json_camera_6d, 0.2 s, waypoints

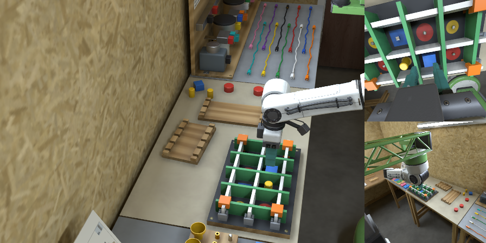R 270 109 1503, 4 81 58, 27 -57 78, 35. Base. Camera 1081, -4 -81 -59
{"arm": {"position": [0.270, 0.109, 1.503], "rotation": [-0.963, -0.122, 0.239, 0.265, -0.570, 0.778], "gripper": 0.035}, "base": [0.000, 0.000, 0.000]}

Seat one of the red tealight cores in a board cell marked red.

{"arm": {"position": [0.280, 0.078, 1.545], "rotation": [-0.963, -0.124, 0.238, 0.265, -0.573, 0.775], "gripper": 0.056}, "base": [0.000, 0.000, 0.000]}
